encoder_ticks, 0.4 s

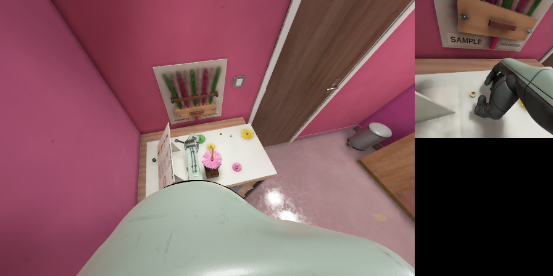R joints 3 16 66 -7 -40 42, 716 -18 66, 20 29 -94, 82 -57 0, 18, tips 22 30 129, 23 83 130, 8 52 90, -14 49 79. Torso joints 828. Base. Head -14 55. Camera 100 -18 998, 56 -14 -82, -24 -97 0
2087,2228,2795,1973,1591,2527,18,22,30,129,23,83,130,8,52,90,-14,49,79,828,0,0,2048,1888,2675

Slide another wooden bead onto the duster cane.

2059,2268,2656,1939,1703,2596,18,22,31,129,22,82,130,8,52,89,-14,49,79,828,0,0,2048,1887,2674
